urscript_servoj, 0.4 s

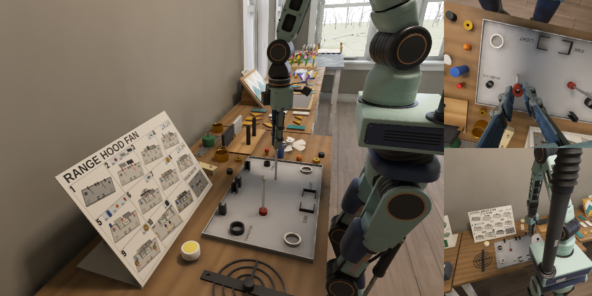R joints -24 22 -12 141 14 19 -27, 327 65 156, 0 0 -100, -45 89 0, 20. Torso joints 441. Base. Camera 176 883 535, 35 -83 -44, -93 -37 -5
servoj([-0.4157, 0.3813, -0.2133, 2.4524, 0.2382, 0.3248, -0.4798])
rq_move(218)
set_torso([0.441])
set_base([0.000, 0.000, 0.0000])

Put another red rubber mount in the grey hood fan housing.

servoj([-0.3925, 0.4137, -0.1888, 2.4520, 0.2547, 0.2907, -0.4959])
rq_move(226)
set_base([0.000, 0.000, -0.0001])
